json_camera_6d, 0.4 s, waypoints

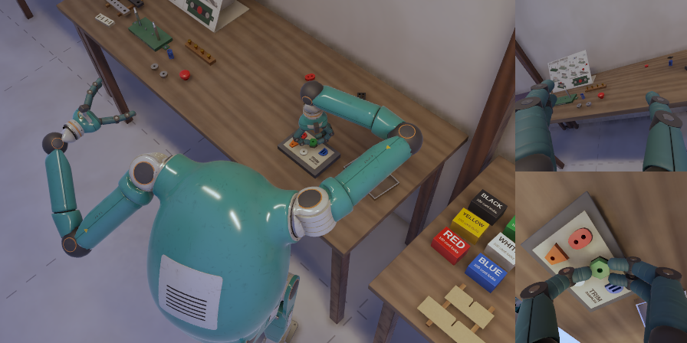R 183 -96 1754, 10 57 82, 97 -24 5, 20, tips 0 -21 130, 12 17 131, -12 17 131. L -453 -230 1698, 64 -63 44, 74 67 -11, 126, tips 0 75 145, 12 -74 147, -12 -74 147. Base. Camera 1445, -10 -56 -82
{"right": {"position": [0.183, -0.096, 1.754], "rotation": [-0.223, -0.789, 0.573, 0.970, -0.239, 0.049], "gripper": 0.020, "thumb": [0.000, -0.021, 0.130], "index": [0.012, 0.017, 0.131], "middle": [-0.012, 0.017, 0.131]}, "left": {"position": [-0.453, -0.230, 1.698], "rotation": [0.222, -0.393, -0.892, 0.738, 0.666, -0.110], "gripper": 0.126, "thumb": [0.000, 0.075, 0.145], "index": [0.012, -0.074, 0.147], "middle": [-0.012, -0.074, 0.147]}, "base": [0.000, 0.000, 0.000]}

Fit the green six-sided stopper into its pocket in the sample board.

{"right": {"position": [0.183, -0.095, 1.757], "rotation": [-0.198, -0.795, 0.573, 0.975, -0.218, 0.035], "gripper": 0.006, "thumb": [0.000, -0.016, 0.128], "index": [0.012, 0.013, 0.130], "middle": [-0.012, 0.014, 0.130]}, "left": {"position": [-0.453, -0.230, 1.698], "rotation": [0.222, -0.393, -0.892, 0.738, 0.666, -0.110], "gripper": 0.126, "thumb": [0.000, 0.075, 0.145], "index": [0.012, -0.074, 0.147], "middle": [-0.012, -0.074, 0.147]}, "base": [0.000, 0.000, 0.000]}
